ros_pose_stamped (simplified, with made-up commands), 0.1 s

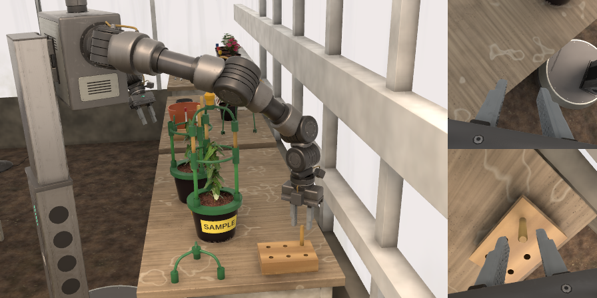R 482 -590 113, 0 0 -100, 49 -87 0, 36. L 369 341 221, 12 -48 -87, -97 -24 0, 40. Base. Camera -304 -1605 805, 44 83 -34, 88 -48 -4
right_pose: {position: {x: 0.4820, y: -0.5905, z: 0.1133}, orientation: {x: -0.968, y: -0.253, z: 0.001, w: 0.000}}
right_gripper: {position: 0.0357}
left_pose: {position: {x: 0.3691, y: 0.3407, z: 0.2212}, orientation: {x: 0.761, y: -0.595, z: 0.204, w: 0.159}}
left_gripper: {position: 0.0396}
base: {forward: 0.0000, left: 0.0000, turn_left: 0.000}

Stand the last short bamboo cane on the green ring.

right_pose: {position: {x: 0.4821, y: -0.5905, z: 0.0912}, orientation: {x: -0.967, y: -0.255, z: 0.000, w: 0.000}}
left_pose: {position: {x: 0.3692, y: 0.3407, z: 0.2212}, orientation: {x: 0.762, y: -0.594, z: 0.204, w: 0.159}}
